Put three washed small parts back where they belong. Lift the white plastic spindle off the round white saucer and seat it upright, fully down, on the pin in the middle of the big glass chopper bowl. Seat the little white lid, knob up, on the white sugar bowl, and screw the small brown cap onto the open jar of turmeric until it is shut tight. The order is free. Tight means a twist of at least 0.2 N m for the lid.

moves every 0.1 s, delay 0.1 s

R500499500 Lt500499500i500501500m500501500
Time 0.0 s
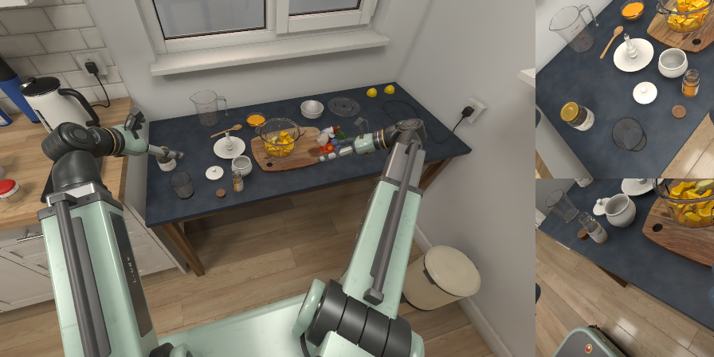C551 R553648396423558526554537576126t500425646i512574647m488574647e588613358 L425615376524563574579532448126t500575645i512426647m488426647e420586310

L501505506499499500500t500488500i500512500m500512500
L503515515498496499500i500512500m500512500
L507529524498493499500t500489500i500511500m500511500
L511543529497490498500t500492499i500511499m500511499
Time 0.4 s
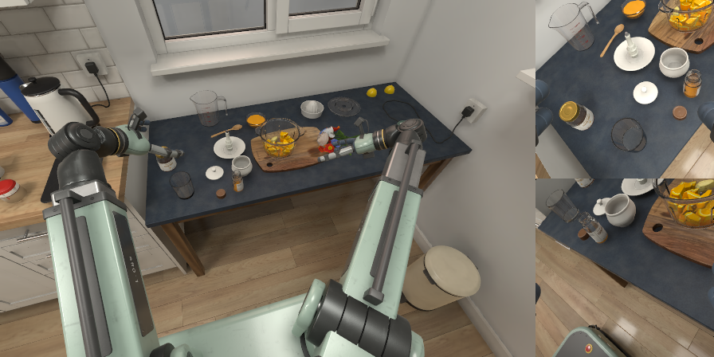C551 R553648396423558526554537576126t500425646i512574647m488574647e588613358 L426618379523563574580531449111t500565646i512437647m488437647e421586311

L515553530498488499500t500494500i500511500m500511500
L517558528498487500500t500494500i500511500m500511500
L517560527499487501500t500494500i500512500m500512500
L517559527500488501500t500493500i500512500m500512500
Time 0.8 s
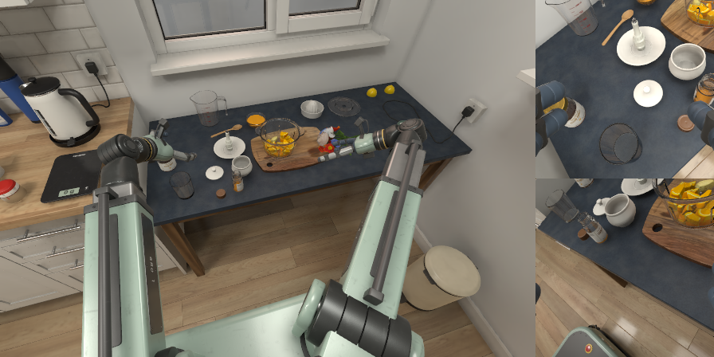C551 R553648396423558526554537576126t500425646i512574647m488574647e588613358 L430636389513565575587528460091t500557646i512449647m488449647e428598319

L517559529501490501500t500492500i500512500m500512500
L517558531502491501500t500492500i500512500m500512500
L516559532502492502500t500491500i500512500m500512500
L516558532503493502500t500491500i500505500m500505500
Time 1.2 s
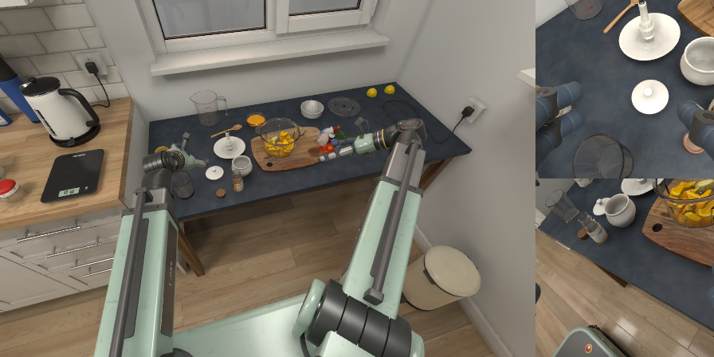C551 R553648396423558526554537576126t500425646i512574647m488574647e588613358 L436656399503564576591530471068t500548646i512463647m488463647e437614326

L515558531504494502500t500491500i500505500m500505500
L515556531506495501500t500489500i500503500m500503500
R499499500 L513550527506497501500t500499500i500501500m500501500
L511540521505498500500t500493499i500508499m500508499
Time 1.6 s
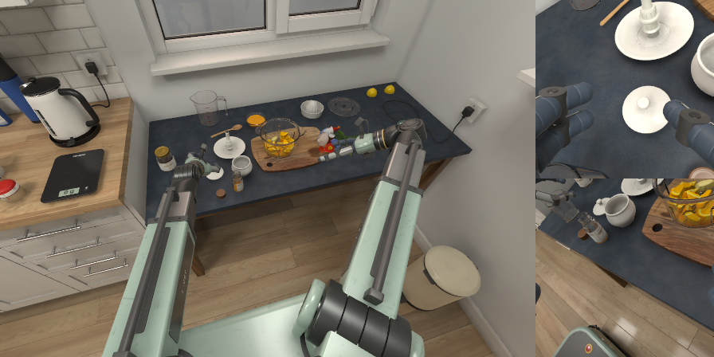C551 R553648396423558526554537576126t500425646i512574647m488574647e588613358 L441675410496560580592533479051t500537646i512469647m488469647e444631336

L507525513503499500500t500495500i500501500m500501500
L503512506t500491499i500505499m500505499
L501503502t500484497i500509498m500509498
Lt500499500i500498500m500498500
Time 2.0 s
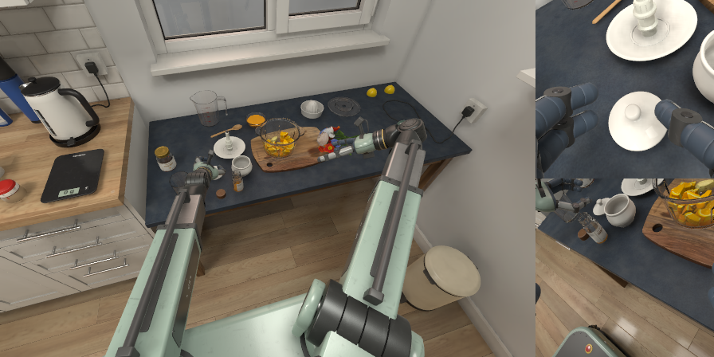C551 R553648396423558526554537576126t500425646i512574647m488574647e588613358 L443684414495557582592534481041t500531645i512473646m488473646e447642340

hold
hold
hold
hold
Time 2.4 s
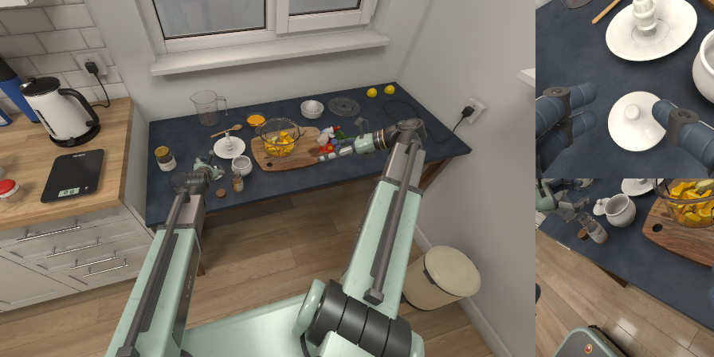C551 R553648396423558526554537576126t500425646i512574647m488574647e588613358 L443684414495558582592534481043t500530645i512471646m488471646e447642340

L499499500
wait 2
L498509506t500495500i500505500m500505500
L498520511
L497528515t500495500
L498529515t500499500i500501500m500501500
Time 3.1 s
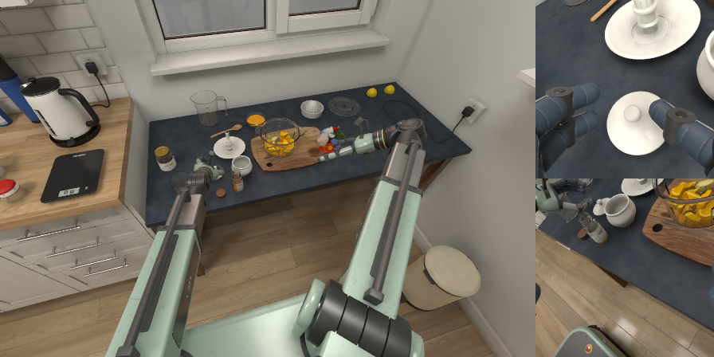C551 R553648396423558526554537576126t500425646i512574647m488574647e588613358 L443688417495558582592534481036t500527645i512474646m488474646e447644342

L498526514t500494498i500504499m500504499
L499522511t500498500i500502500m500502500
L499514508t500495499i500503500m500503500
Lt500502501i500499501m500499501
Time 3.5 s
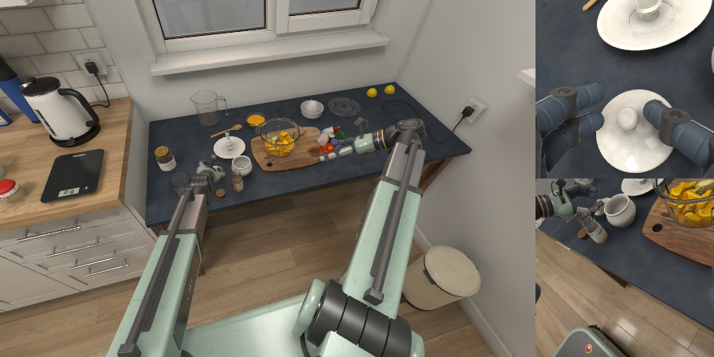C551 R553648396423558526554537576126t500425646i512574647m488574647e588613358 L442697421495557582592534481029t500523645i512477646m488477646e446652347

Lt500496499i500503499m500503499
Lt500502501i500500501m500500501
hold
Li500499501m500499501
Lt500496500i500505500m500505500
Lt500495500i500506500m500506500
Lt500495500i500506500m500506500
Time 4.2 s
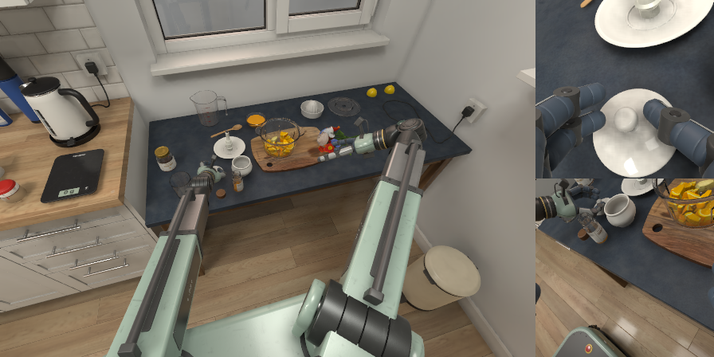C551 R553648396423558526554537576126t500425646i512574647m488574647e588613358 L442698422495558582592534481026t500522645i512479647m488479647e446654349

Lt500495500i500506500m500506500
Lt500495500i500506500m500506500
Lt500495500i500506500m500506500
Lt500501500i500506500m500501500
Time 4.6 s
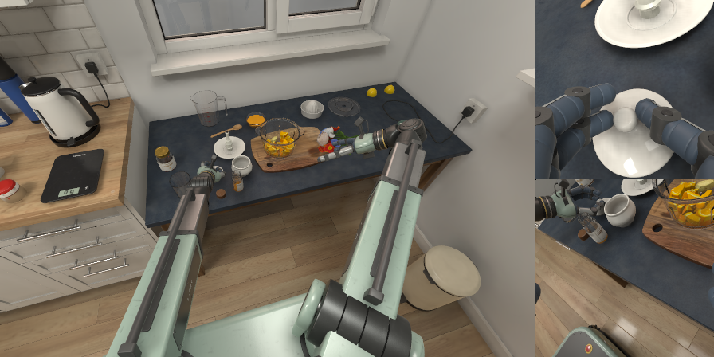C551 R553648396423558526554537576126t500425646i512574647m488574647e588613358 L442698422495558582592534481014t500517646i512486647m488485647e446654349

Lt500501500i500506500m500501499
Li500506500
Lt500498499i500504499m500503499
Lt500489496i500507497m500510497
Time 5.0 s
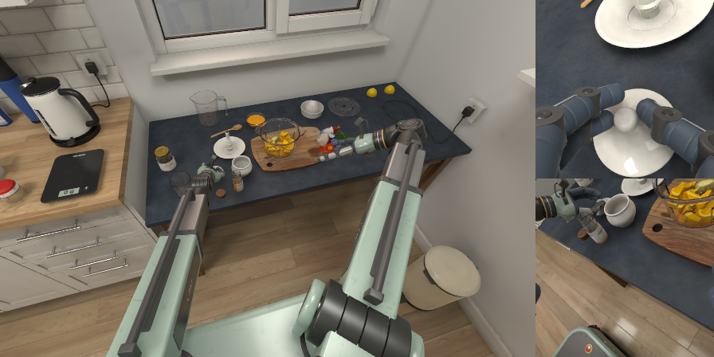C551 R553648396423558526554537576126t500425646i512574647m488574647e588613358 L442698422495558582592534481012t500518646i512492647m488485647e446654349

Lt500480491i500512493m500517493
Lt500474487i500516491m500522491
Lt500477488m500522490
Lt500482491i500506497
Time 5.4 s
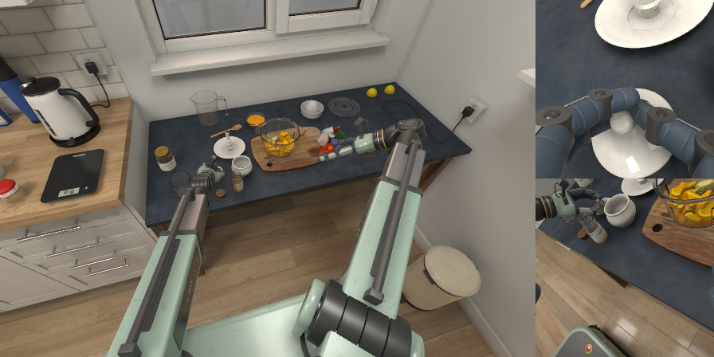C551 R553648396423558526554537576126t500425646i512574647m488574647e588613358 L442698422495558582592534481000t500511644i512503641m488484648e446654349

Lt500490496i500500501m500520492
Lt500495498i500496502m500516494
hold
Li500498501
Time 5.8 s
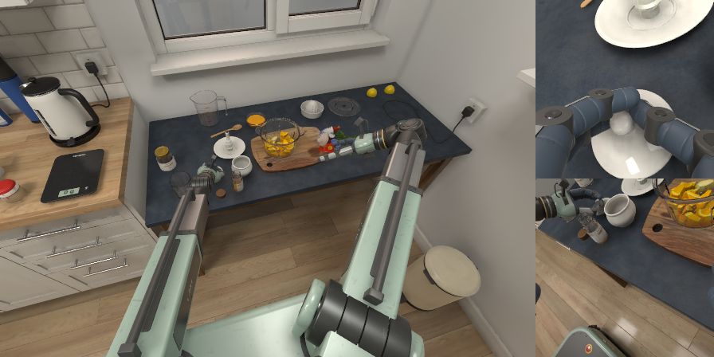C551 R553648396423558526554537576126t500425646i512574647m488574647e588613358 L442698422495558582592534481002t500512644i512502642m488485648e446654349

Lt500492497m500514494
hold
hold
L500492500
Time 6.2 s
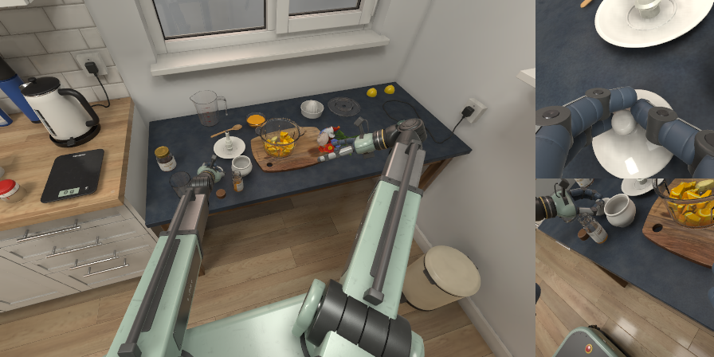C551 R553648396423558526554537576126t500425646i512574647m488574647e588613358 L442698422495558582592534481003t500513645i512501643m488486647e446654349

L501480500
L507464501500499500500
L515452503500497500500
L528449507500495501500
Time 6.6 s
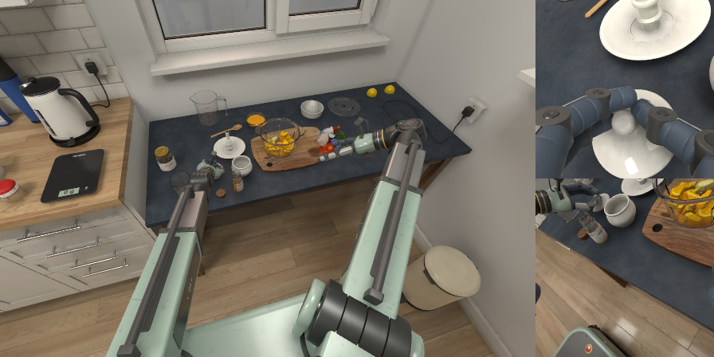C551 R553648396423558526554537576126t500425646i512574647m488574647e588613358 L443691422495558582592534482003t500513645i512501643m488486647e447650348

L540456510500493502500t500489495i500502499m500515494
L552469513500492503500t500486494i500504498m500517493
L558483515500492503500t500484493i500505497m500519492
L554492514501493503500t500482492i500506497m500521491
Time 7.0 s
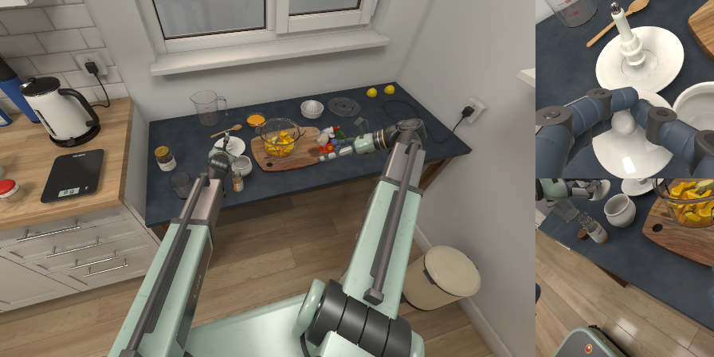C551 R553648396423558526554537576126t500425646i512574647m488574647e588613358 L457677425487558581593536489002t500513644i512502642m488486647e460637351

L544497512502494503500t500481490i500507496m500523489
L529499507t500480490i500507496m500525489
L516500504i500507496m500526488
hold
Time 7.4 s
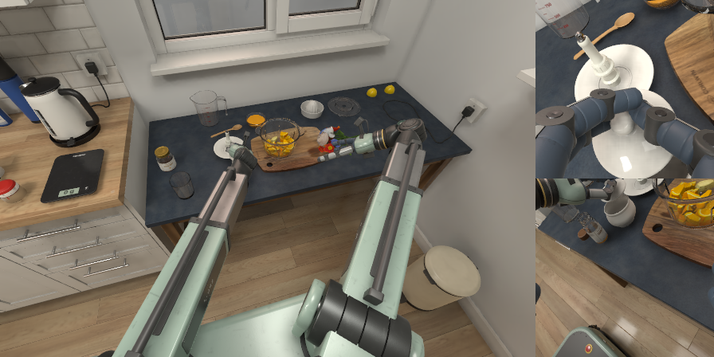C551 R553648396423558526554537576126t500425646i512574647m488574647e588613358 L471676429480556580592539495000t500511644i512504641m488485647e477637356

Lt500482491i500505497m500524489
L499499499t500488495i500500501m500519492
Lt500494498i500496502m500516494
hold
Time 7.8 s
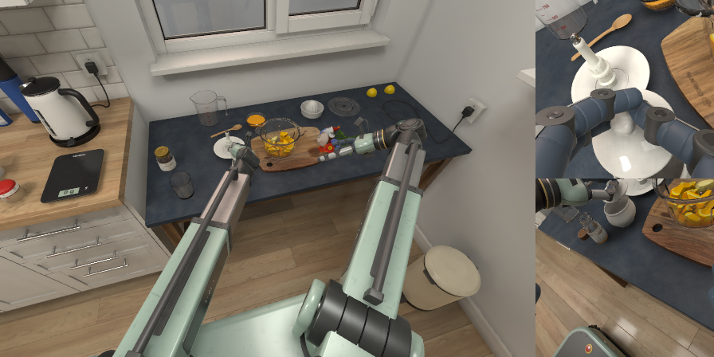C551 R553648396423558526554537576126t500425646i512574647m488574647e588613358 L472676429480556581592539495000t500512645i512504642m488485647e479637356

Lt500492497i500498501
L500500498498499500500m500515494
L501501494496499499500
L502504491495500499500
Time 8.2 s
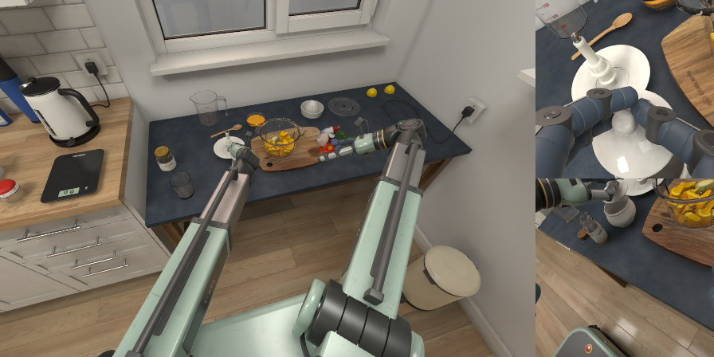C551 R553648396423558526554537576126t500425646i512574647m488574647e588613358 L472677429480557580592539495003t500513645i512501643m488486647e478637356

L502508490496500499500
L501512492
L501513495
L500513498
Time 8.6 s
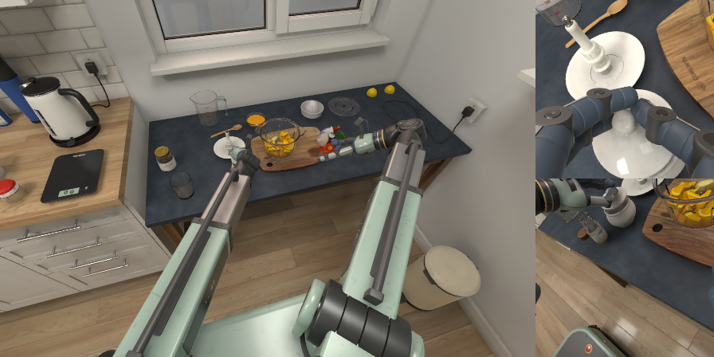C551 R553648396423558526554537576126t500425646i512574647m488574647e588613358 L473680426480560577592538494003t500513645i512501643m488486647e479637355

L500512500
L499510500
L499506500
hold
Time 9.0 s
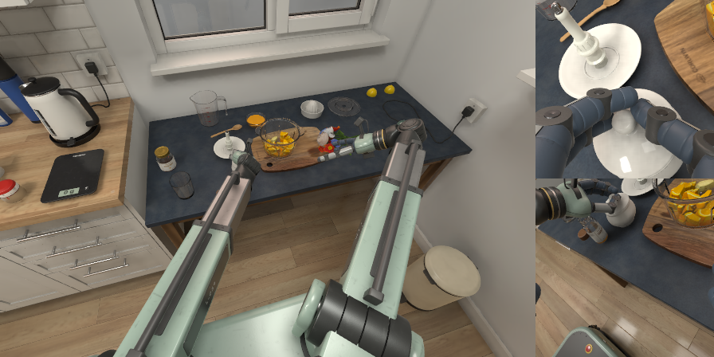C551 R553648396423558526554537576126t500425646i512574647m488574647e588613358 L473684426480560577592538494002t500513645i512501643m488486647e479641355

Lt500490496i500501499m500516494
Lt500488494i500503498m500518492
Lt500485493i500505497m500520491
Lt500482491i500507496m500523489
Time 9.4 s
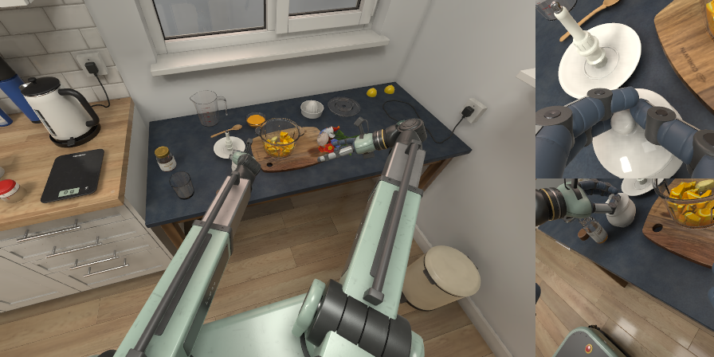C551 R553648396423558526554537576126t500425646i512574647m488574647e588613358 L473684426480560577592538494001t500512645i512502642m488486647e479641355

L499496500t500481490i500508496m500525488
L499490500t500480490m500526488
L500486500i500507496
L500486500t500485493i500502499m500522490
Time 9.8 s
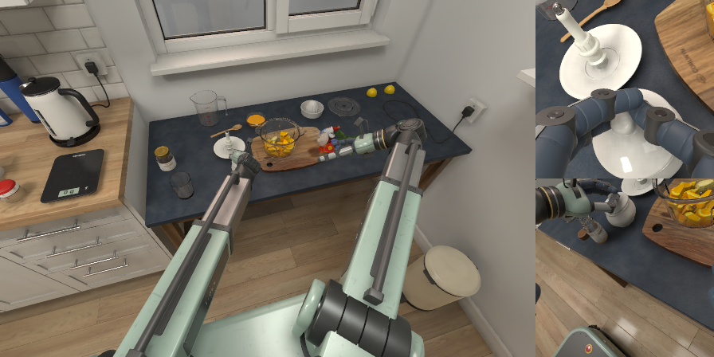C551 R553648396423558526554537576126t500425646i512574647m488574647e588613358 L473682426480560577592538494000t500512644i512505641m488486647e479641355

L500490499t500492497i500498501m500517493
Lt500493498i500496502m500516494
hold
L499499500t500492497
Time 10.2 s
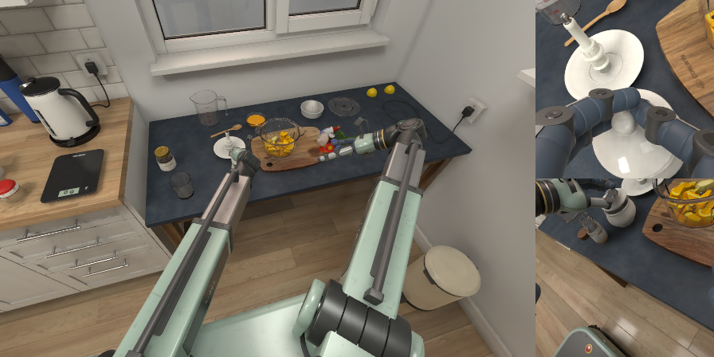C551 R553648396423558526554537576126t500425646i512574647m488574647e588613358 L473680426480560577592538494002t500513645i512502642m488486647e479638355

hold
hold
L499504500500500497500
L499508500501500495500
L499511499
